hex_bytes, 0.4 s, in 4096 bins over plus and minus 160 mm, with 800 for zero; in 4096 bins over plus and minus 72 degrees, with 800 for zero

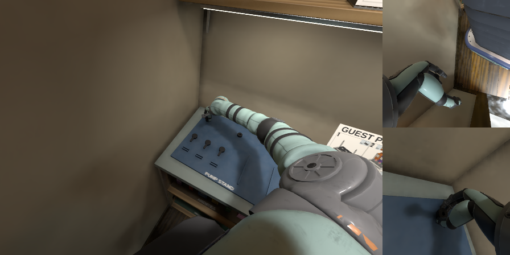R 109 635 650, 0 100 0, -22 0 98, 20, tips 12 22 104, 21 53 105, 6 55 105. L -288 872 -236, 5 85 -53, 41 -50 -76, 39, tips 13 -4 104, 12 -75 105, 6 -36 62. Base. Head -31 46. Camera 1484, 1 74 67, 100 -2 0

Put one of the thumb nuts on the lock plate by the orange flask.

8057FE6D0800800800F21800800800800800800800800800800800800800800800835800800800800800800800800800800800800800800
